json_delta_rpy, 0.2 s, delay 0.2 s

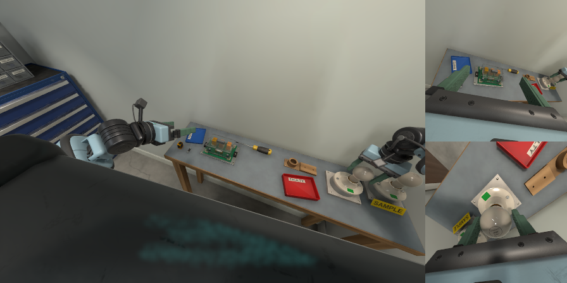R 519 -472 125, -1 0 -100, 59 81 -1, 67. L 419 246 280, 80 -39 -44, -30 -91 27, 110. Base. Camera 83 22 641, 63 19 -75, 29 -96 0

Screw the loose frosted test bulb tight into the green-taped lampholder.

{"right": {"position": {"x": -0.3, "y": -0.3, "z": -0.1}, "grip": 0.50}}
